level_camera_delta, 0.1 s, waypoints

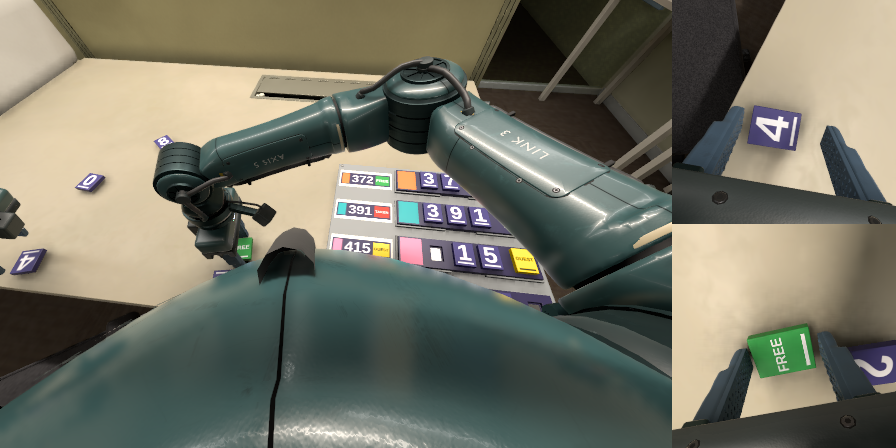R -191 431 215, -1 100 0, 11 0 -99, 58. L -607 397 195, -46 89 -5, -13 -1 99, 68. Base. Head -8 58. Camera 449, 0 85 53, 100 0 0

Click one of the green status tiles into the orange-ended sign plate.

R500499500500500500461 L500500500 B500500500 E501500
